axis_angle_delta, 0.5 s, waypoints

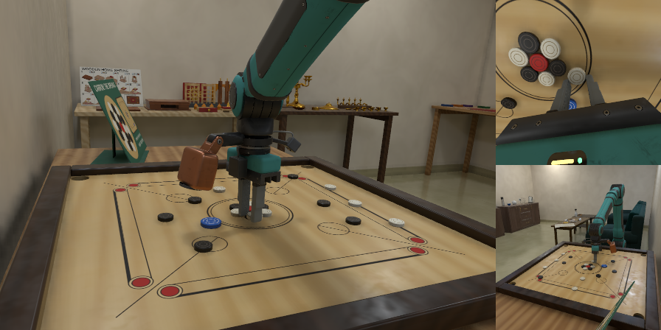R 756 -34 28, 0 0 -100, -96 -29 0, 30. Base. Camera 107 215 289, 91 -34 -23, -33 -94 5

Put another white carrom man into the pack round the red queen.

position: 0.5 -0.2 -1.3; gripper: 2.7
base: 0.0 0.0 0.0
